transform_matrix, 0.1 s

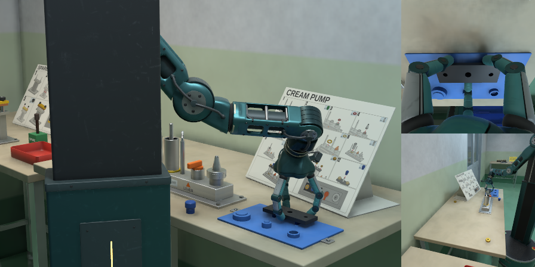R 70 -458 876, 0 0 -100, -100 -2 0, 66, tips 0 -41 152, 35 20 152, -37 21 152. Base. Camera -1322 74 1397, 95 -21 -22, -21 -98 0
matrix: 0.020 -1.000 -0.002 0.070 -1.000 -0.020 0.001 -0.458 -0.001 0.002 -1.000 0.876; gripper: 0.066; thumb: 0.000 -0.041 0.152; index: 0.035 0.020 0.152; middle: -0.037 0.021 0.152
base: 0.000 0.000 0.000

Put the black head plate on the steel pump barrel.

matrix: 0.019 -1.000 -0.002 0.070 -1.000 -0.019 0.001 -0.458 -0.002 0.002 -1.000 0.876; gripper: 0.056; thumb: 0.000 -0.035 0.151; index: 0.029 0.017 0.150; middle: -0.030 0.017 0.151
